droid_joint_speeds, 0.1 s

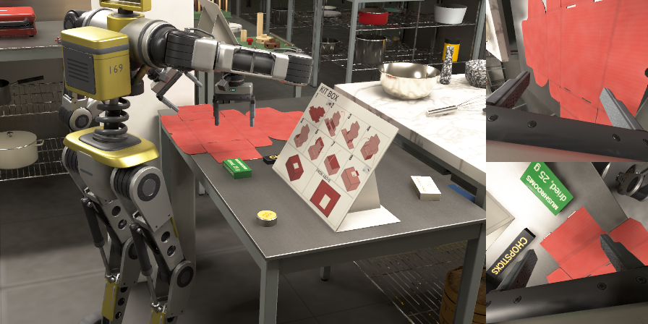R joints 77 45 -92 125 -102 91 -132, 325 -152 926, -3 -8 -100, -55 83 -5, 99. L joints -8 10 -5 136 26 -80 66, 398 139 929, 63 -40 -67, -48 47 -74, 110. Torso joints 453. Base. Camera -1051 -1400 1583, 69 61 -39, 67 -74 2

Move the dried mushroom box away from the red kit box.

[-0.05, 0.20, -0.17, 0.25, -0.12, 0.01, -0.64, 0.14, 0.00, 0.00, 0.01, 0.00, 0.01, 0.00, 0.00, 0.00, 0.000, 0.000, 0.000, 0.00]
